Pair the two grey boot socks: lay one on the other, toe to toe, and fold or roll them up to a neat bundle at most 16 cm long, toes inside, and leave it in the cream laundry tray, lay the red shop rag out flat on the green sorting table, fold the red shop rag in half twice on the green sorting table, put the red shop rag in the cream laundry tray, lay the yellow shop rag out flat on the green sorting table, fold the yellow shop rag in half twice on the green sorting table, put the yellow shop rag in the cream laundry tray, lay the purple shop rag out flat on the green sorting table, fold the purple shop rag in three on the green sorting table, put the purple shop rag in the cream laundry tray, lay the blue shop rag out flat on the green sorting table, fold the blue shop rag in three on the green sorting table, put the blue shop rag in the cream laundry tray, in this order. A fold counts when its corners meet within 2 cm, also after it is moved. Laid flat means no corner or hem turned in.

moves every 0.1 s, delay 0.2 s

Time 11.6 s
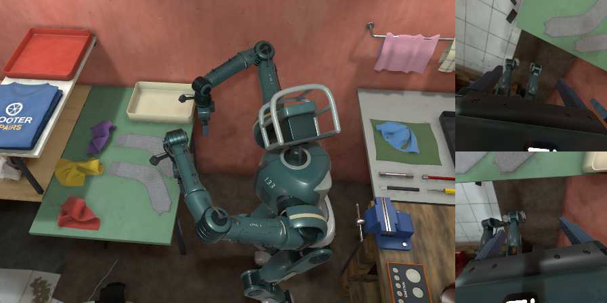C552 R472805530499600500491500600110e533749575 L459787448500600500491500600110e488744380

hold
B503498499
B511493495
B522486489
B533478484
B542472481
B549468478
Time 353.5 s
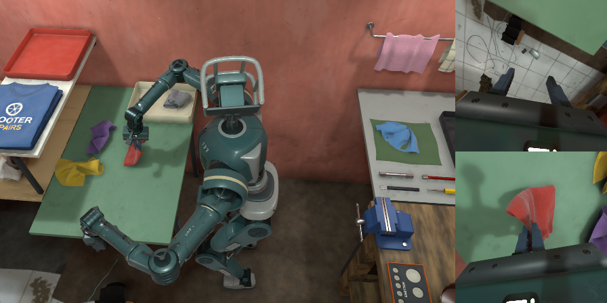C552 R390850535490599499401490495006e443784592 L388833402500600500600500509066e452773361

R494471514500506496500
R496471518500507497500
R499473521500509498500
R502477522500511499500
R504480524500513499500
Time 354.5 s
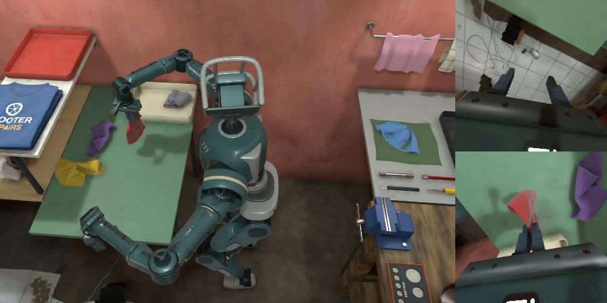C552 R388823553499600500403499525006e449773597 L388833402500600500600500509066e452773361

hold
hold
hold
R500500500500501500500
hold
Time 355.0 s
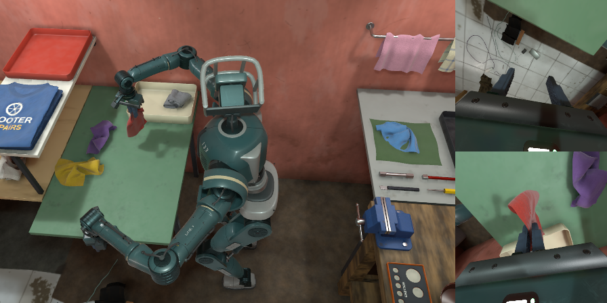C552 R390821558499600500405499532006e452772600 L388833402500600500600500509066e452773361

hold
hold
hold
hold
hold
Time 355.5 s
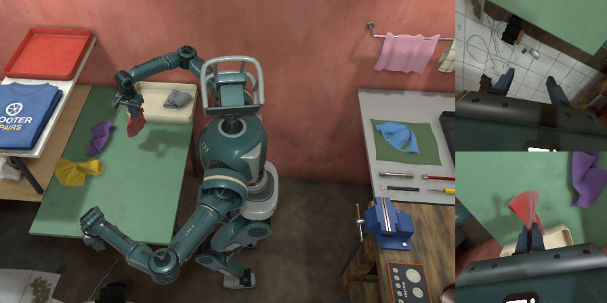C552 R390821558499600500405499533006e452772600 L388833402500600500600500509066e452773361

hold
hold
hold
hold
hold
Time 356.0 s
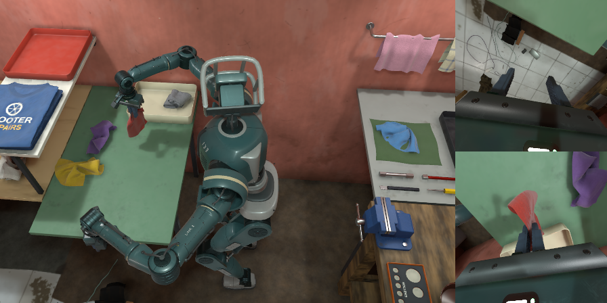C552 R390821558499600500405499533006e452772600 L388833402500600500600500509066e452773361

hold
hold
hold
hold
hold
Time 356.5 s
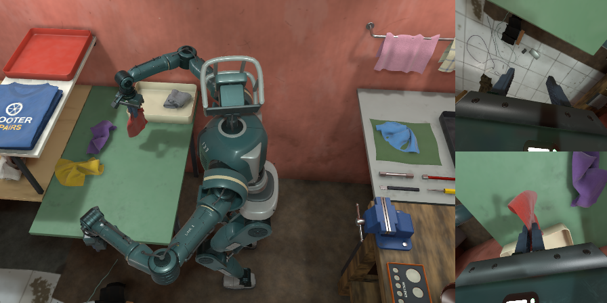C552 R390821558499600500405499533006e452772600 L388833402500600500600500509066e452773361

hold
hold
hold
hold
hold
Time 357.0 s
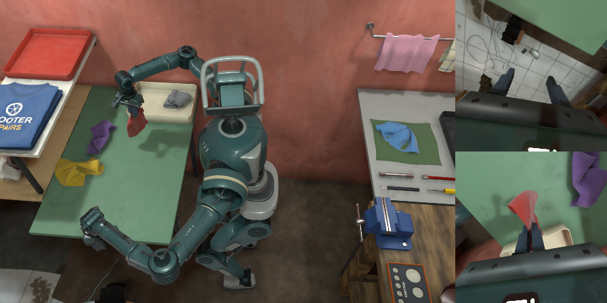C552 R390821558499600500405499533006e452772600 L388833402500600500600500509066e452773361

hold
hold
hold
R511500496
R516500494
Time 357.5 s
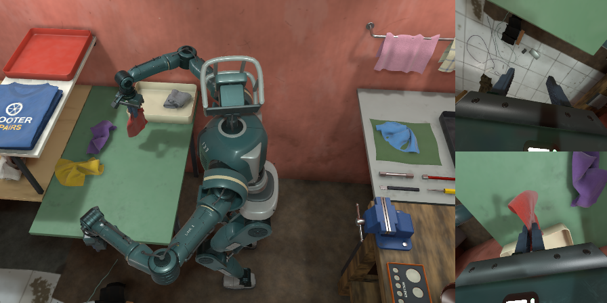C552 R390821558499600500405499533006e452772600 L388833402500600500600500509066e452773361

R494500503
R471500510500500499500
R492501502
R523500492
R508499499e504498503
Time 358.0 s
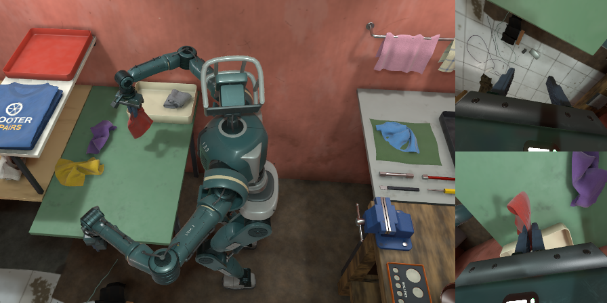C552 R387821559500600500405500532006e450772599 L389833402500600500600500509066e452773361

R478499508e490496491
R492501501
R524501491
R519499495
R493499503
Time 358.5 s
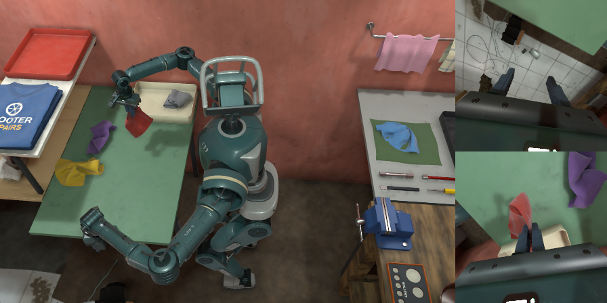C552 R387821559500600500405501532006e450772599 L388833402500600500600500509066e452773361

R485501504
hold
hold
hold
hold
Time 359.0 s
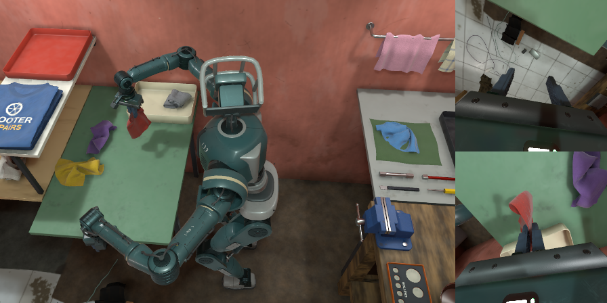C552 R389821558500600500405500532006e451772600 L388833402500600500600500509066e452773361

hold
hold
hold
hold
hold
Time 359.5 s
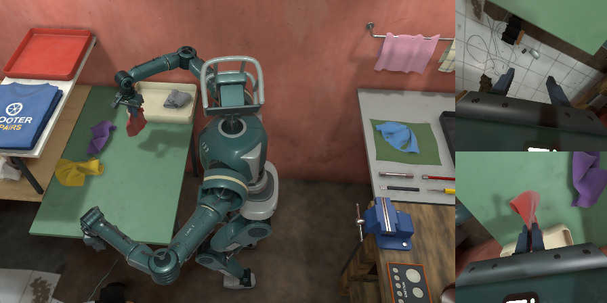C552 R390821558500600500405500532006e451772600 L388833402500600500600500509066e452773361

hold
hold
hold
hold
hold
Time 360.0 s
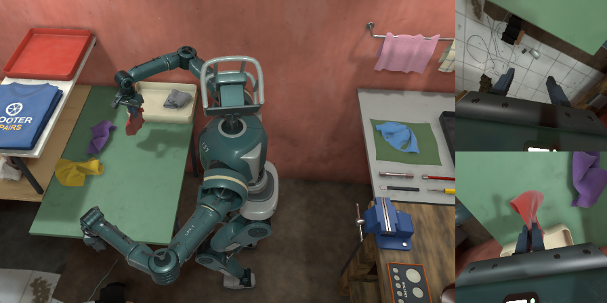C552 R390821558500600500405500532006e451772600 L388833402500600500600500509066e452773361

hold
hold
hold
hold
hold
